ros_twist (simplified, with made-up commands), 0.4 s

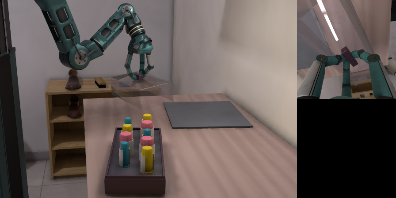R 390 188 938, 1 1 -100, -82 58 0, 11, tips 0 -8 146, 20 12 152, -8 4 147. Base. Camera 485 -1251 1279, -4 96 -29, 100 5 1

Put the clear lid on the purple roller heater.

twist: {linear: {x: 0.002, y: -0.051, z: 0.099}, angular: {x: -0.02, y: 0.00, z: 0.52}}
gripper: {position: 0.000}
thumb: {thumb_x: 0.000, thumb_y: -0.002, thumb_z: 0.001}
index: {index_x: 0.004, index_y: 0.001, index_z: 0.005}
middle: {middle_x: -0.004, middle_y: 0.002, middle_z: 0.004}
cmd_vel: {linear: {x: 0.000, y: 0.000}, angular: {z: 0.000}}
